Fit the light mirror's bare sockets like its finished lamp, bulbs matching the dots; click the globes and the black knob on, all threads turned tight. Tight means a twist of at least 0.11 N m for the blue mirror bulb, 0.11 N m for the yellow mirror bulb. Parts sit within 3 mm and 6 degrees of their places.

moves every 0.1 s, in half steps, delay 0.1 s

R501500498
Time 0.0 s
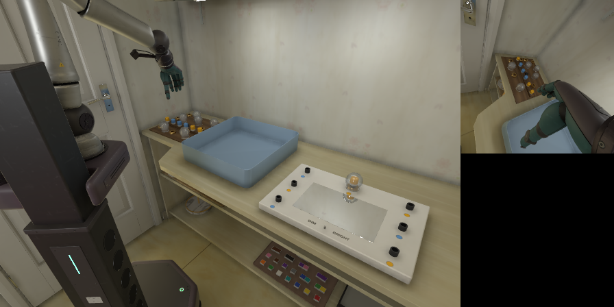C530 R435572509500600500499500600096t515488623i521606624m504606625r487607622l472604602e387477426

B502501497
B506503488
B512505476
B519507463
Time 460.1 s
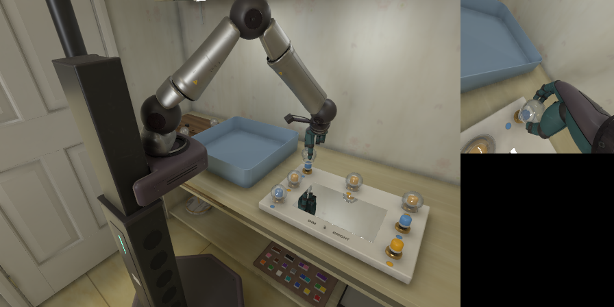C530 R573625457500600500521500598047t515515625i524577625m506577625r490543556l478542551e515506417

R497548501
R498528499
hold
R498502499
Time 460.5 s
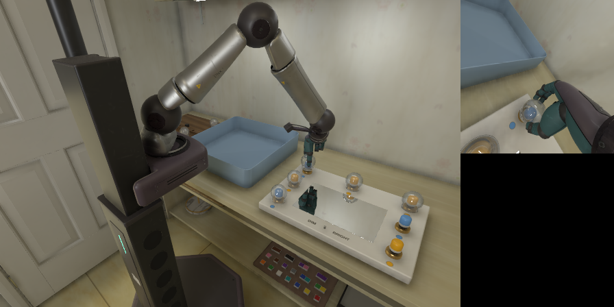C530 R573631458500600500521500598047t515515625i524577625m506577625r490543556l478542551e519510416

hold
hold
R498502499
R498508499502498501500
R498512499
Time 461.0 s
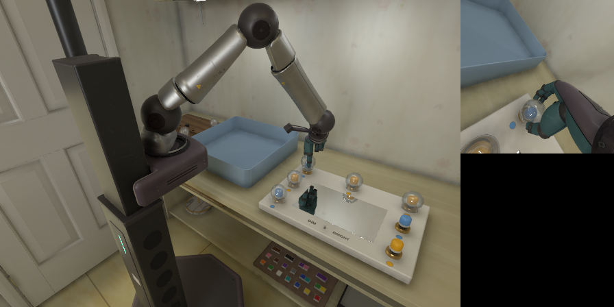C530 R573632458500600500521500598047t515515625i524577625m506577625r490543556l478542551e519510416

R498514499
R498510499500500500500
hold
hold
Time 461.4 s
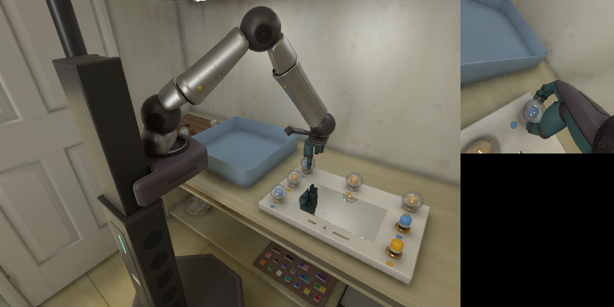C530 R573634457500600500521500598047t515515625i524577625m506577625r490543556l478542551e520512416

hold
R498504499t503538489i498480496m500481495
R498510499t504542486i498478494m500479493
R498516499t504543485
R498520499
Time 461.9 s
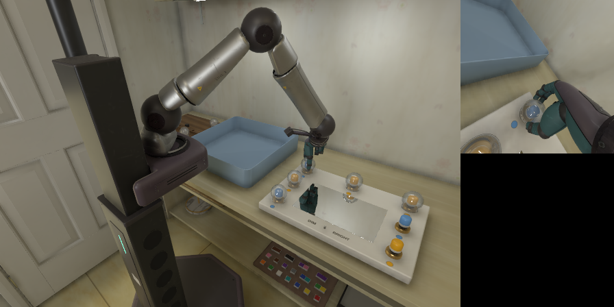C530 R573635457500600500521500598047t515515624i524577625m506577625r490543556l478542551e521513415

R498524499i497478495
R498530499
R496530498
hold
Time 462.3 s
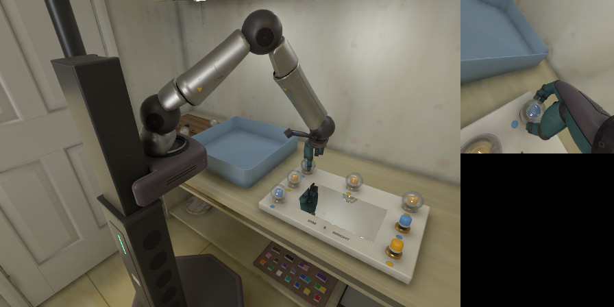C530 R573636457500600501521499598047t515514624i523577625m506576625r490543556l478542551e521514415

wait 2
R498518499
R498508499
R498502499
R498496499
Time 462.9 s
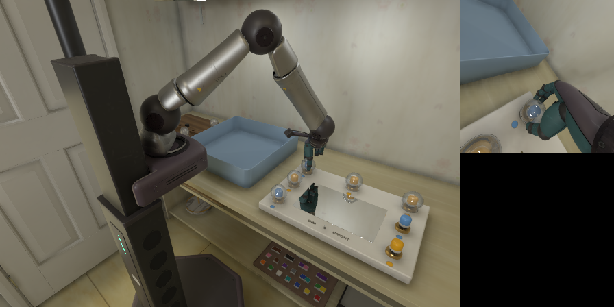C530 R573636457500600500521500598047t515514624i523576625m506576625r490543556l478542551e521514415

R498494499
R498492499
hold
hold
hold
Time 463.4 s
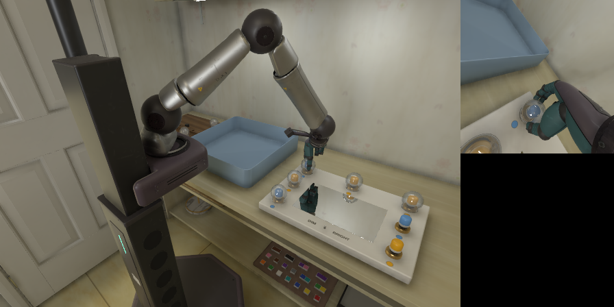C530 R573636457500600500521500598047t515514624i523577625m506576625r490543556l478542551e521513415

Rt502523496i499489498m500489497
Rt500499500i500499500m500499500
Rt500498500i500502500m500502500
R498490499t500497500i500504500m500504500
R496472498t500491500i500510500m500510500r500499502l500499501e486480513
R495452502i500509500r500496504l501497503
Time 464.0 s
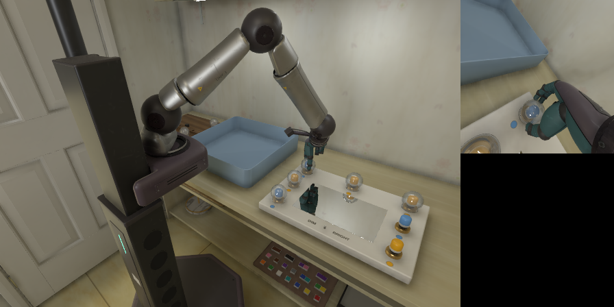C530 R573635457500600500521500598052t515511624i523579625m506579625r490543556l478542551e520513415

R490434510t500496500i500505500r500499505l500499504
R478430522r500499503l500500504
R459438550t500502500r500500502l501499504
R436454579r500500502l501499504
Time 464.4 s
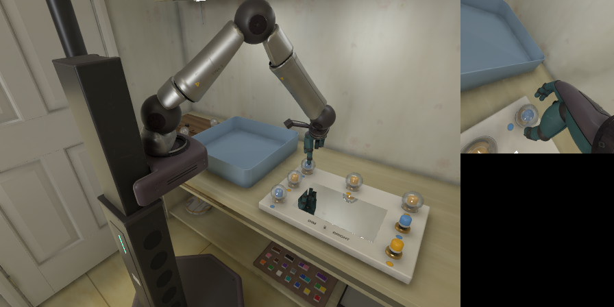C530 R572625459500600500521500598068t515505624i523587625m506587625r490541561l478540555e514504419

R421470602r500500502l501499503
R410480613500502500500r500500502
R408488616r500500502l500500501
R407494615r500500502
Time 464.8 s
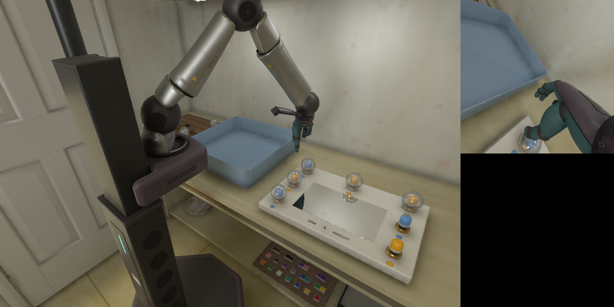C530 R560620475500600500521500598067t515506624i523587625m506587625r490541564l479539559e508499424

R407496615r500500502e475486550
R406498617
R406498617
R406498617500502500500
